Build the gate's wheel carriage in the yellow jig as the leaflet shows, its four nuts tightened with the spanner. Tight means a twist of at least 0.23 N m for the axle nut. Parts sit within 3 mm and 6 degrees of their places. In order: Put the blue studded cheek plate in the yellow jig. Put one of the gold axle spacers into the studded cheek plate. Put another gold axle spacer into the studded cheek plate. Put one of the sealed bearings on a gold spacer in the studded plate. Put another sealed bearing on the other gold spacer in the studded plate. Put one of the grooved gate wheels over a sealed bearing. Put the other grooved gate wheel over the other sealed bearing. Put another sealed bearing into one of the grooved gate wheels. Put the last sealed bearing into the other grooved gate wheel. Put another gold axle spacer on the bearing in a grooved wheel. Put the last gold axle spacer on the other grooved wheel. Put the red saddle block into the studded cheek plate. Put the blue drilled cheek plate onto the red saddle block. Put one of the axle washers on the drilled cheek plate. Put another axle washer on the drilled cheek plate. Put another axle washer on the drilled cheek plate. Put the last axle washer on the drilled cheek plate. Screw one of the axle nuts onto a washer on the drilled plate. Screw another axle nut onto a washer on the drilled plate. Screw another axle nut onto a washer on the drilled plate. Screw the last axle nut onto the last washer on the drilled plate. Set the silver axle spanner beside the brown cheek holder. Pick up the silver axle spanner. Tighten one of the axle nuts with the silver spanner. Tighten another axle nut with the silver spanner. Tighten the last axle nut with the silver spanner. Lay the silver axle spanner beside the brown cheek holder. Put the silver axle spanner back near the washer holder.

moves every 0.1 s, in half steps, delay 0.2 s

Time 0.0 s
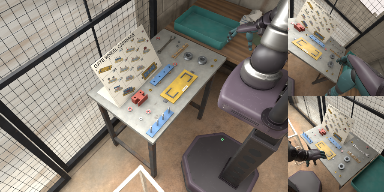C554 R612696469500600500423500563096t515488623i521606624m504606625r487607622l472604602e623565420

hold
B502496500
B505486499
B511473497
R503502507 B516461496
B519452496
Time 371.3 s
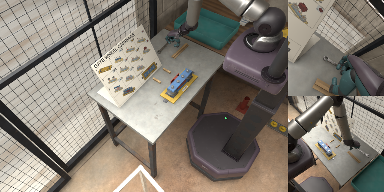C554 R533752538500600500424500565015t517526606i517568608m507543574r490540566l479539559e554617492

R474528591
R483542564502494500500
R493536531
hold
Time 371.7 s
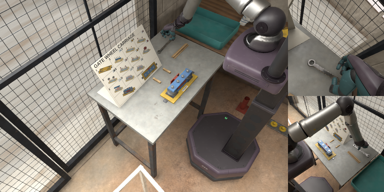C554 R528754555500600499420500560015t517526606i517568608m507543574r490540566l479539559e566623507

R500504500
hold
R500500498
hold
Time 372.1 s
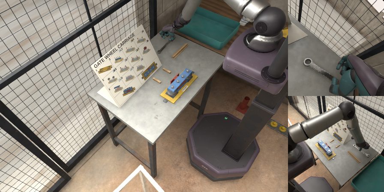C554 R527759559500600500420500559015t517526606i517568608m507543574r490540566l479539559e568628510

R500512498
R500534498500498500500
R500552498
R502554498
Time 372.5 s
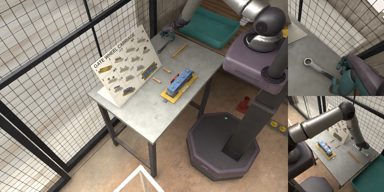C554 R527760559500600500420500559015t517526606i517568608m507543574r490540566l479539559e568629510

R502542500
R502530500
R500518498
R502510498
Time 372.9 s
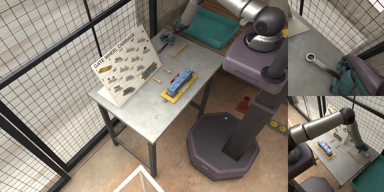C554 R527769559500600500419500559015t517526606i517568608m507543574r490540566l479539559e567637511

Rt500505500i500495500
R502502498
Ri501495500
Rt500502500i501495500
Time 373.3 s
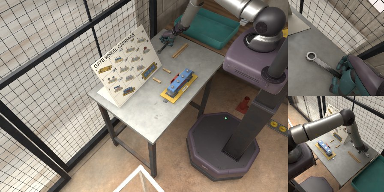C554 R527771559500600500419500559012t517528607i517566608m507543574r490540566l479539559e567639511

Rt500497500i501495500
Ri500495500
Rt500500499i500499499
Rt500504498i500499498m500500497r500500497l500500498
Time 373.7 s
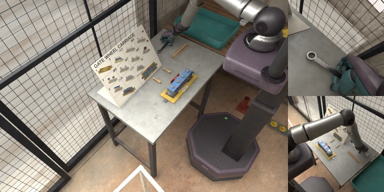C554 R527771559500600500419500559008t517529607i518560608m507543574r490540566l479539559e567640511

hold
Rt500503499i500497499m500500497r500500497l501500497
Rt500502500m500500497r500500497
Rm500500497l501501498
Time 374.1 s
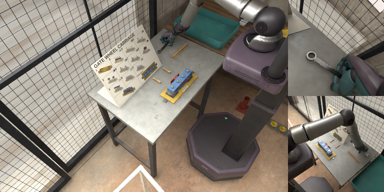C554 R527771559500600500419500559006t518531605i518560606m507543571r490540563l479540557e567640511

Rm500500497r500500497l500500498
R500492498m500500497l500500498
R500484498
R500476500i501496499m500501498r500501498l500501498
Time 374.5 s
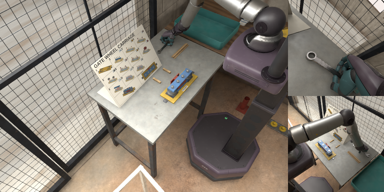C554 R527771559500600500419500559005t518532606i518560607m507543567r490540560l479540555e567640511

R500472500t500502499i501495498
R502470500
R502472498t500503498m500500499r500501499
hold
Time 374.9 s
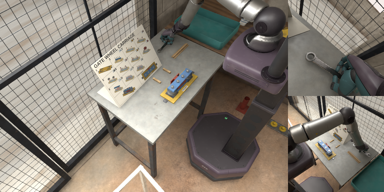C554 R527767559500600500419500559005t518532607i518559607m507544565r490541558l478541553e567637511

hold
R502496498
hold
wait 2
R522494475
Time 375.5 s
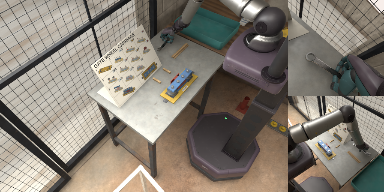C554 R527765559500600500419500559005t518532607i518559607m507544564r490541558l478541552e568634510

R545492449
R561488417
R563486395e448466446
R547484378500502500500e442470437
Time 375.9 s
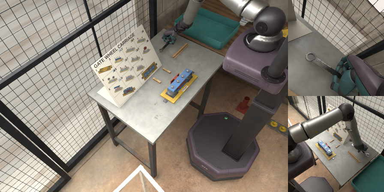C554 R531764554500600500419500559005t518532607i518559607m507544564r490541558l478541552e566632509

R527484369500504500500
R497486366
R476490366500504500500
R456492369500504500500
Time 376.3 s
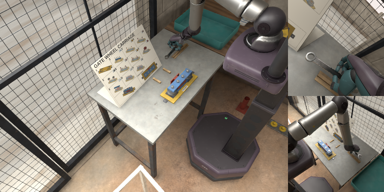C554 R538761533499600500420499560005t518532607i518559607m507544564r490541558l478541552e556626499

R445492371500506500500
R438492374e442492378
R438494374500506498500e449492373
R436494375e458492369
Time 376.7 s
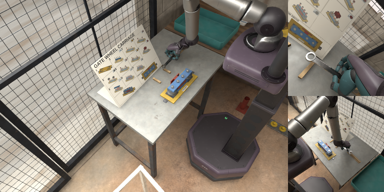C554 R532760513499600500421499562005t518532607i518559607m507544564r490541558l478541552e545624482

R439498380500506500500e465496370
R450518402
R465538429
R482540460
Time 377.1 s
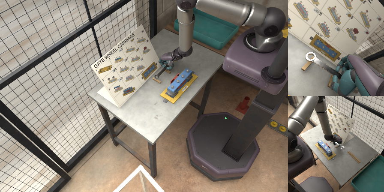C554 R519760489500600501424499564005t518532607i518559607m507544564r490541558l478541552e537622460

R494530485i501496499r500501500
R501518496
R502512500
R502508500
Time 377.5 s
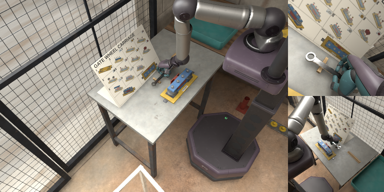C554 R516766482500600501424499565005t518532607i519559608m507544564r490542558l478541552e534628450

R502504500i500497499
R502500500t500501500i500499500
R502496500t500499500i500501500
R502482500t500496500i500503499
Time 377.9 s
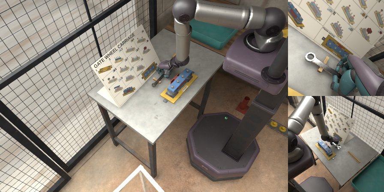C554 R516768482500600500424499565005t518532606i519560608m507544564r490542558l478541552e534630450

R502468500t500494500i500505499
R504454501t500493501i499508499m500499504r500498503l500499503
R504452501t500496500i499506500m500500506r500497504l500499504
R504464501m499500506r500499506l500499503
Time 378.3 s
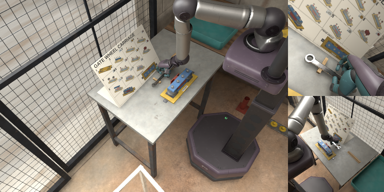C554 R516764482499600500424499565012t518528606i519564608m507544564r490542558l478541552e535628450

R502480500t499500499i499501500m499500506l500500502
Rr500501503l500500502
Rr500500502
Rl500500502
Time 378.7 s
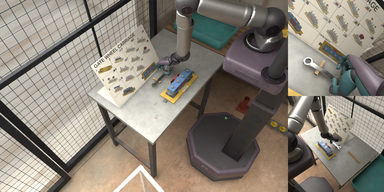C554 R516759482499600501424499565016t518525606i517569608m506544571r490540563l478540556e536622450

Rm500500501r500500501
Rt500500501i500501502
Rt501494509i499508511m500501511
Rt501482517i501522517m499513534
Rt501470516i504531513m499544547l501500501
Rt498470508i507525505m501558538l501499501
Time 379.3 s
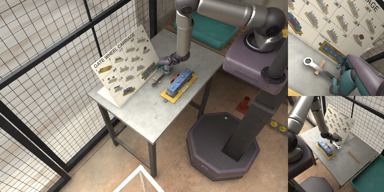C554 R516759482500600500424499565017t517525607i517570609m506543575r490541566l478540559e536621450

Rt498482501i506511501m501544516
Rt498492498i504505499m501525502
Rt499497499
Ri500502499
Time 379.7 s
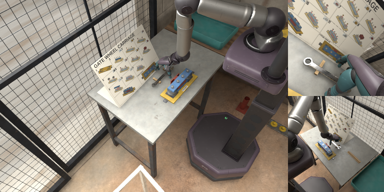C554 R516759482500600500424499565095t516490624i522604625m506596626r490540566l479539560e536621450

Ri500503499
hold
R502498500500488500500t500512502i500490500m500489500
R502498500500466500500
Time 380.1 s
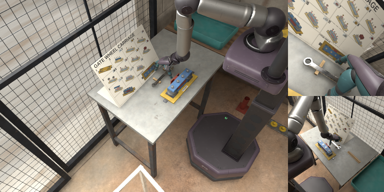C554 R516759482500600500424499565096t515487623i523602625m506606626r490540566l479539560e536621450

R502498500500442500500t500514501i500488500m500489500
R504498501500428500500t500510500i500490500m500489500
R504498499498420500500t500509500i500489500m500488500
R502496498498418500500t500510500i500489500m500488500e525498581
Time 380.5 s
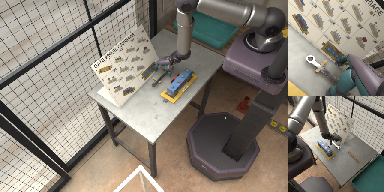C554 R516759482500600501417499556081t515498625i523593626m506596626r490540566l479539560e537621456

R502496498498416500500t500510500i500490500m500488500
R502496498500418500500t500509500i500488500m500488500
R504498501500418502500t500509500i500494500m500489500
R502498500500418502500t500509500i500494500m500494500e515508541
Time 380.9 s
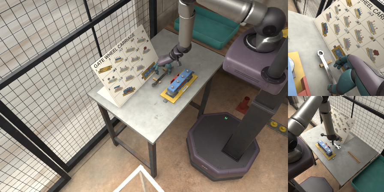C554 R516759482500600500400500506052t515512625i523579626m506580626r490540566l479539560e541620470

R504498501498416500500t500501499m500498499
R504498501498416498500t500505499i500494499m500496499r500500498l500501498
R506498499500418498500t500502499i500499499m500499499r499500500l500501500
R506498501500418500500t500507499i500498499m500497499r500500499l500500499
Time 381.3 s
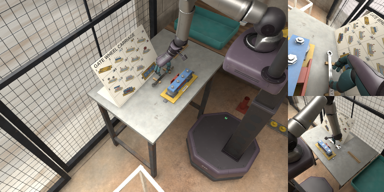C554 R515759482499600501407500464034t515521625i523571626m506570626r490540566l479539560e544621477

R504496499500418500500t500501500i500502500m501501500r500500501l500499501
R504498499500418500500t500502500i500499500m500499500
R504498499500418498500t500499501i500502501m500502501r500500501l500500501
R504498499500416498500
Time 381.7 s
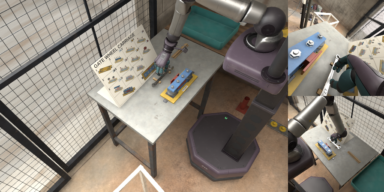C554 R516758482499600500440500420027t515526624i523567625m506568624r490540565l479539559e542625476

R504498499500418498500
R504498501500418500500
R504498501500418500500
R502498498500418500500
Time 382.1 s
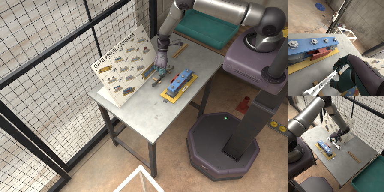C554 R516758482500600501486501401030t515525625i523569626m506569625r490540566l478539560e539631471

R502498498500418500500
R502498498500418498500
R502496500500420498500
R502498500500424500500
